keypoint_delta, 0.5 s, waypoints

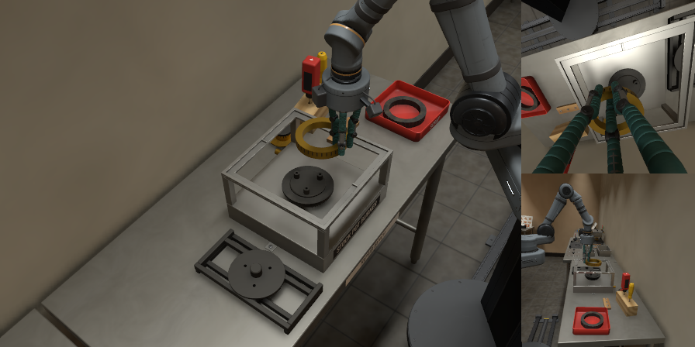R 134 865 916, 0 100 0, -19 0 -98, 21. Base. Camera 1087, -5 72 69, 100 7 0

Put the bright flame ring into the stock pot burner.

R467572463493500489499500511 B500500500
